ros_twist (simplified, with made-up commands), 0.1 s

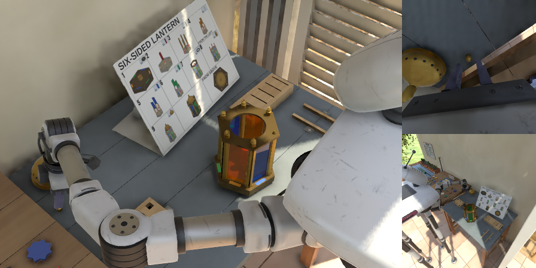R 841 173 52, 11 17 -98, -84 54 0, 32. Base. Camera 74 600 1123, 41 -56 -72, -80 -60 1

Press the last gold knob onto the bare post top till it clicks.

twist: {linear: {x: 0.001, y: -0.005, z: -0.008}, angular: {x: 0.02, y: -0.02, z: 0.06}}
gripper: {position: 0.032}
cmd_vel: {linear: {x: 0.000, y: 0.000}, angular: {z: 0.00}}
